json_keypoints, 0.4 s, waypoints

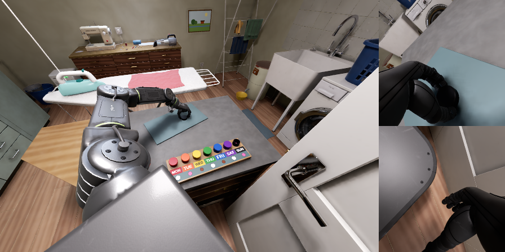R 42 -260 356, -49 -8 -87, 87 -2 -49, 81, tips 13 -10 103, 18 89 104, 3 90 105, -11 90 102, -24 88 86. L 486 537 801, 0 0 -100, -92 40 0, 36, tips 13 -15 104, 20 -63 105, 6 -63 105, -8 -34 55, -18 -32 50. Base. Head 48 47. Camera 105 61 1364, 46 51 -73, 74 -67 0
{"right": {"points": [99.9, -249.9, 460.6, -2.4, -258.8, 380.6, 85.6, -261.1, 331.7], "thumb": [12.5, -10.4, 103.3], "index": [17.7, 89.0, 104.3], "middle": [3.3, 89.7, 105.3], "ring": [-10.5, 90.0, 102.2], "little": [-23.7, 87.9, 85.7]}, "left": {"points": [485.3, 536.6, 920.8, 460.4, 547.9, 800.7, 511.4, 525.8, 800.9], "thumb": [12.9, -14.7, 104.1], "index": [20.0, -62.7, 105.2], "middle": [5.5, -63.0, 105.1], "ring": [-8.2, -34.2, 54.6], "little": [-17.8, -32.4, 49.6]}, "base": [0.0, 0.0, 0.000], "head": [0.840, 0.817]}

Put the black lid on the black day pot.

{"right": {"points": [99.7, -250.0, 460.5, -2.5, -258.8, 380.5, 85.4, -261.1, 331.6], "thumb": [12.5, -10.3, 103.3], "index": [17.8, 89.0, 104.3], "ring": [-10.6, 89.9, 102.2]}, "left": {"points": [485.4, 533.7, 936.0, 468.3, 541.7, 815.9, 503.8, 525.8, 816.1], "thumb": [14.1, -33.7, 100.3], "index": [18.9, -53.6, 103.1], "middle": [4.6, -52.1, 102.1], "ring": [-8.2, -34.2, 51.1], "little": [-16.7, -32.4, 46.5]}, "base": [-0.4, 0.2, 0.000]}
